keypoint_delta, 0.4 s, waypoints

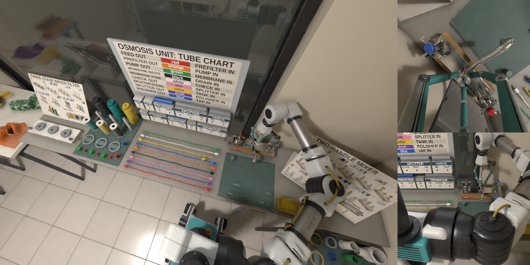R 348 877 455, 0 100 0, -100 0 -5, 27, tips 0 -20 199, 17 10 199, -18 10 199. Base. Camera 974, 0 86 51, 100 0 0

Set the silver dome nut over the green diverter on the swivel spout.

R501501501494499499503499499t500499500i501500500m499501501 B500500500
